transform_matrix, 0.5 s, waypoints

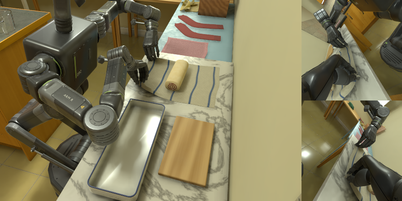R 329 74 889, 20 6 -98, 3 100 7, 0, tips 14 38 125, 22 50 126, 4 48 126, -13 47 122, -28 49 109. L 326 281 889, 20 -7 -98, -5 100 -8, 0, tips 15 -38 126, 21 -51 126, 3 -48 126, -12 -47 122, -27 -49 109. Base. Camera 644 -748 1528, -22 72 -65, 96 29 0
right matrix: -0.980 0.033 0.197 0.329 0.047 0.997 0.064 0.074 -0.194 0.072 -0.978 0.889; gripper: 0.000; thumb: 0.014 0.038 0.125; index: 0.022 0.050 0.126; middle: 0.004 0.048 0.126; ring: -0.013 0.047 0.122; little: -0.028 0.049 0.109
left matrix: -0.979 -0.047 0.198 0.326 -0.061 0.996 -0.066 0.281 -0.194 -0.077 -0.978 0.889; gripper: 0.000; thumb: 0.015 -0.038 0.126; index: 0.021 -0.051 0.126; middle: 0.003 -0.048 0.126; ring: -0.012 -0.047 0.122; little: -0.027 -0.049 0.109
base: 0.000 0.000 0.000

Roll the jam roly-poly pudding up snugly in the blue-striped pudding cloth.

right matrix: -0.980 0.034 0.197 0.345 0.048 0.997 0.065 0.074 -0.194 0.073 -0.978 0.916; thumb: 0.017 0.058 0.117; index: 0.020 0.038 0.121; middle: 0.005 0.041 0.123; ring: -0.013 0.048 0.122; little: -0.028 0.050 0.109
left matrix: -0.979 -0.046 0.199 0.341 -0.061 0.996 -0.066 0.280 -0.195 -0.077 -0.978 0.916; thumb: 0.020 -0.077 0.105; index: 0.018 -0.029 0.116; middle: 0.005 -0.036 0.119; ring: -0.012 -0.048 0.122
